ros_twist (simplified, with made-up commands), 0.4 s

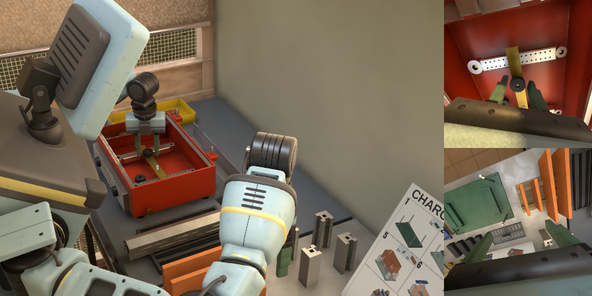R 477 -318 242, 0 0 -100, 0 100 0, 110. L 421 361 74, 0 -1 -100, 95 -31 0, 41. Base. Camera 107 -1007 943, 32 79 -53, 93 -37 0

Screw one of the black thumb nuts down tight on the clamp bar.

right_twist: {linear: {x: 0.000, y: 0.000, z: 0.000}, angular: {x: 0.00, y: 0.00, z: 0.00}}
right_gripper: {position: 0.110}
left_twist: {linear: {x: -0.001, y: -0.001, z: 0.002}, angular: {x: 0.00, y: -0.01, z: 2.03}}
left_gripper: {position: 0.041}
cmd_vel: {linear: {x: 0.000, y: 0.000}, angular: {z: 0.000}}
